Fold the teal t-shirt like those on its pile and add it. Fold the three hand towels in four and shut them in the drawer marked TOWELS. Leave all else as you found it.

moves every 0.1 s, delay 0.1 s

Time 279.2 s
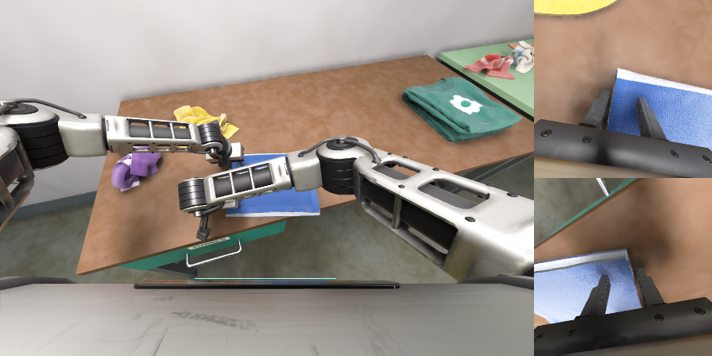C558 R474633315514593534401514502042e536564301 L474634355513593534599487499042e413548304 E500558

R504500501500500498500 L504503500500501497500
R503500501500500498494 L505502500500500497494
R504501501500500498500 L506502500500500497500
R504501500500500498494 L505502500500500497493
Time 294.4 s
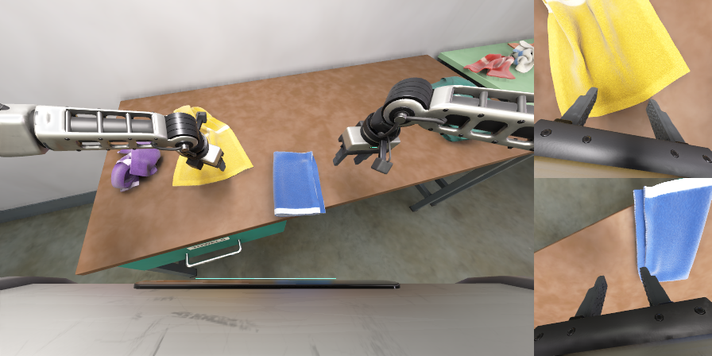C558 R559602332494598517401496488052e619535281 L458618343498595531593513466076e399539297 E500558

R490505506500483497500 L509496505496517506500
R490505507500483497500e490498513 L509497506495517506496e514491512
R489505507500483497500 L509498506495517506500
R490504507500483497500 L508498506495517506496
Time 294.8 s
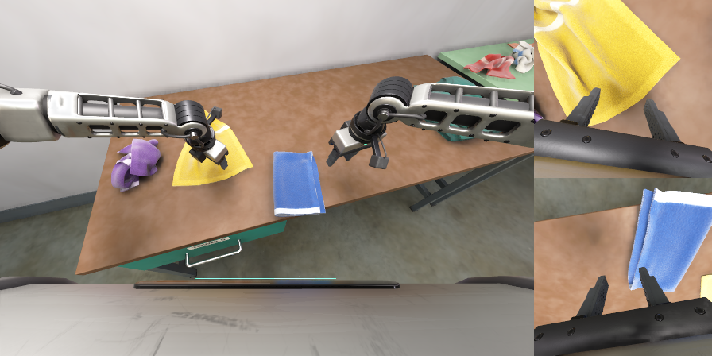C558 R554604335495599515407501463049e615536286 L462617345496597525580518443068e404536302 E500558

R490504507500483497500 L507499504495517505500
R490505507500483497500 L507500505496517504497
R490506507500483497500 L507500505497517503500
R490506506500482497497 L508500505498518502497
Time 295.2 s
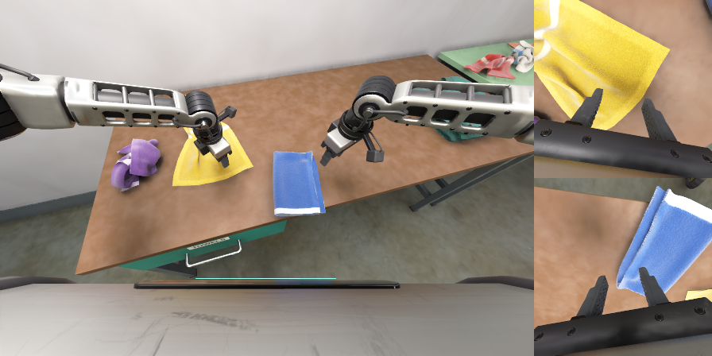C558 R550606338496599513419505441049e611536291 L465616348494598520562519424061e410534305 E500558

R491505506500482497500 L508500505498518501500
R490505507500482498500 L508501505498518501497
R490506507500482498500 L507500506498518501500
R491506507499481497500 L507500506498518501497
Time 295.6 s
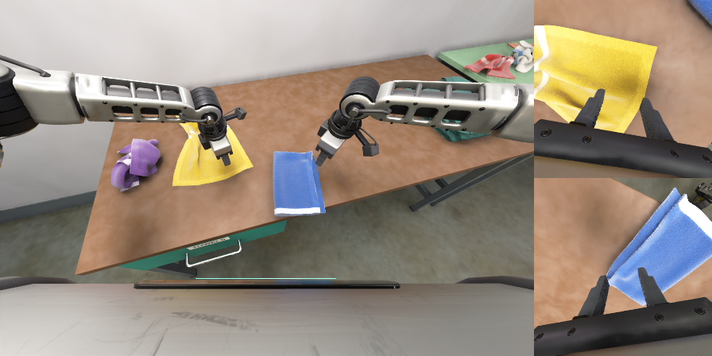C558 R546609341497599512438508422046e606537295 L468616350497598518539517410055e413534307 E500558

R491506507499481497500 L508500505498518501500
R491506507500482498500 L508501505498518501497
R490506506500482498500 L507501505497517501500
R490506507500482497497 L507501506498517501500
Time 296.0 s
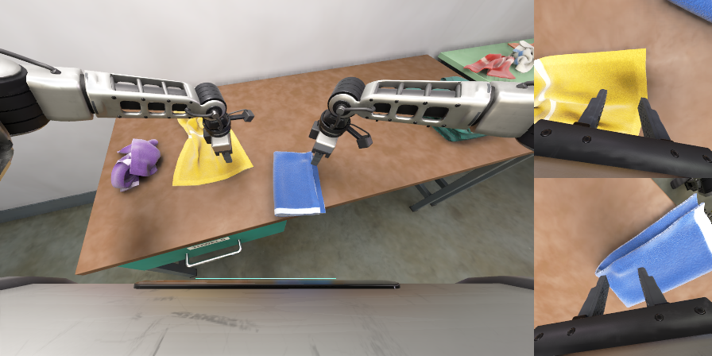C558 R542611344497599510462509408046e602538299 L472616352499599515513515402049e415534308 E500558

R490507507500482497500 L507501506498518501500
R491507507500482498500 L507501505498518501495
R492506506500483498500 L507500504498516501500
R493505505500485498500 L506501504498514501500
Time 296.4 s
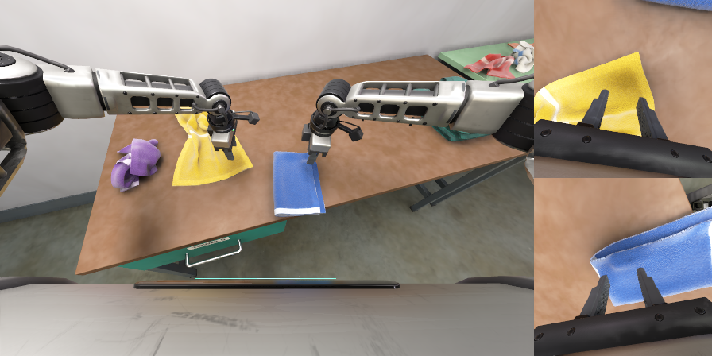C558 R538614347498600509489509401043e596539303 L475617354501599512487512402044e419535310 E500558

R494504504500489498500 L504501504499511501500
R495503504500492499500 L503501503499508501500
hold
L501500500
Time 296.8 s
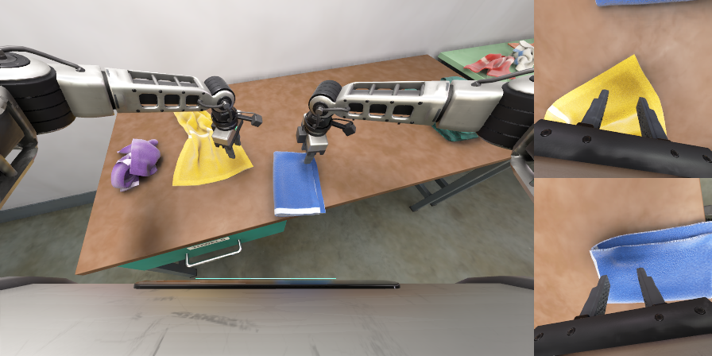C558 R535616349499600509507509401043e593540305 L476617356502600509471509405044e422536311 E500558

R500500499500500500500
hold
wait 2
R501500501
hold
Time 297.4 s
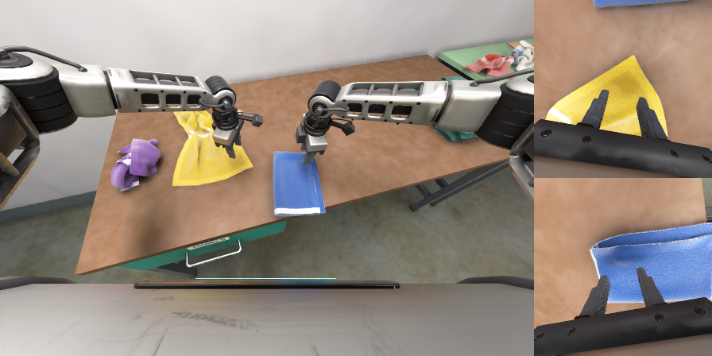C558 R535616349499600509508509401043e592540305 L477617356501600509470509405044e422536311 E500558

hold
hold
B500500504
B500500515
B500500531
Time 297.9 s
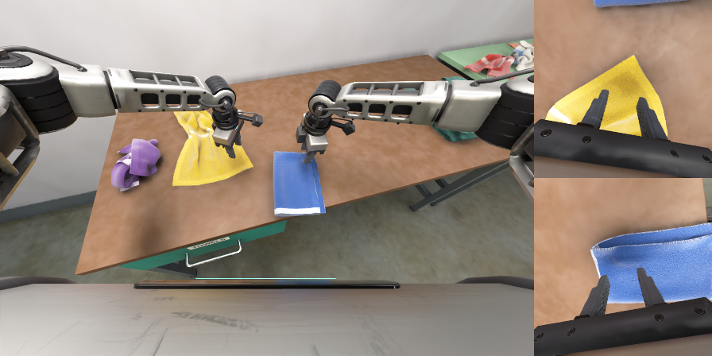C558 R535616349499600509508509401043e592540305 L477617356501600509470509405044e422536311 E500558

L499500500 B500500547
R498500500 L498500500 B500500560
B500500567
B500500570
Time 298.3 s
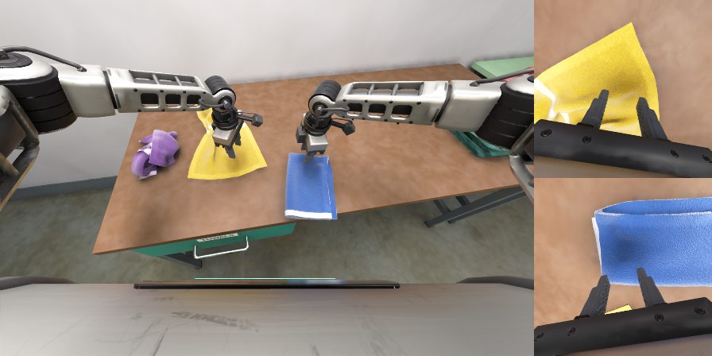C558 R535616349499600509508509401043e592540305 L476617356501600509470509405044e422536311 E500558

B500500568
B500500562
B500500552
B500500538
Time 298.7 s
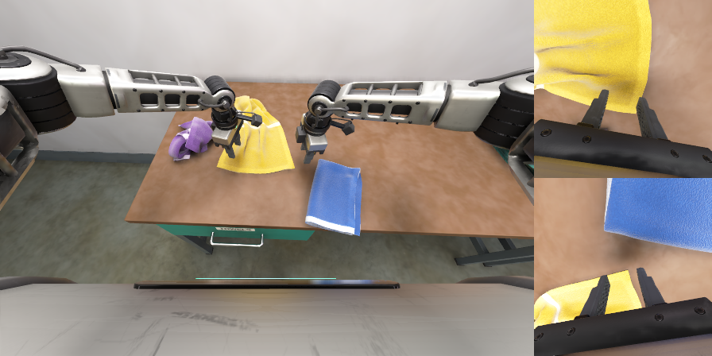C558 R535616349499600509508509401043e592540305 L476617356502600509470509405044e422536311 E500558

B500500522
R501500500 L501500500
R502500500 L502500500
hold
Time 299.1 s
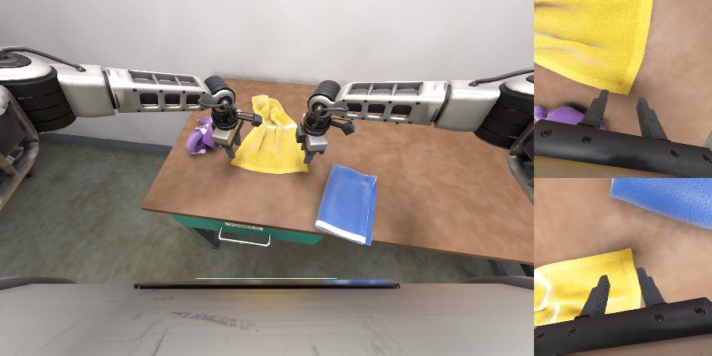C558 R535616349499600509508509401043e592540305 L477617356502600509470509405044e422536311 E500558

hold
hold
R499510500 L499509500
R499520500 L499519500
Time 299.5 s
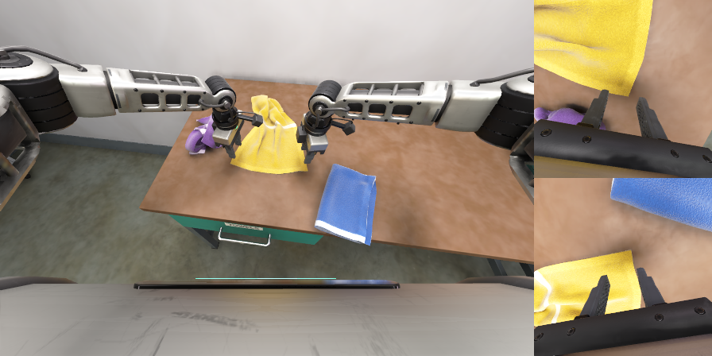C558 R535616349499600509508509401043e593540304 L477617356501600509470509405044e422536311 E500558

R498525500500501500500 L498524500
R498524500500501500500 L498523501500500499500
R498524500 L498522500
R498522500 L498520500500500499500
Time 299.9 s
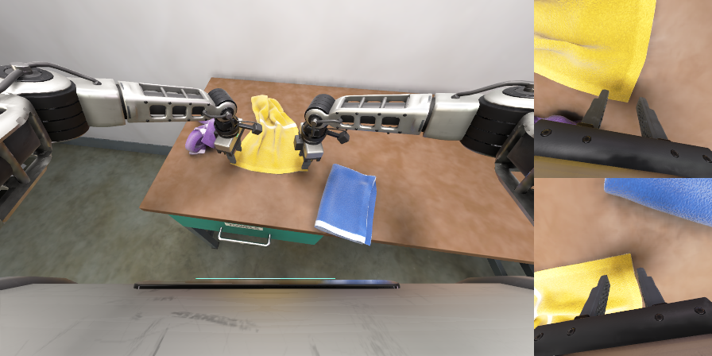C558 R535625349499600509507509401043e590545305 L476626356502600509470509405044e424541310 E500558

R499514500 L499513500
hold
R500500500
hold
